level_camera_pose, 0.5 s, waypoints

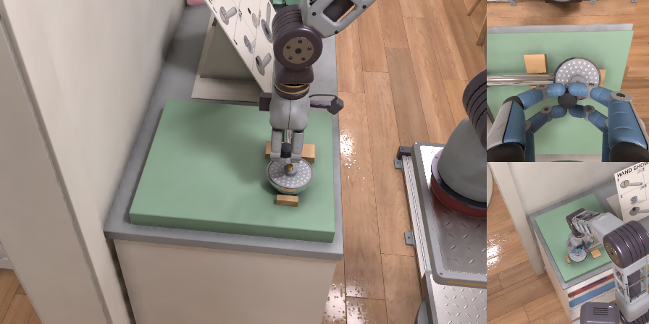R 90 683 702, 1 100 1, -10 1 -100, 3, tips 18 -11 130, 18 9 130, -18 9 130, -18 -9 130. Camera 785, 1 71 70, 100 -2 0
R522671426501600501490501400003t500500500i500500500m500500500r500500500

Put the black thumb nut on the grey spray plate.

R525671421501600500490500400000t500502499i500498499m500498499r500502499
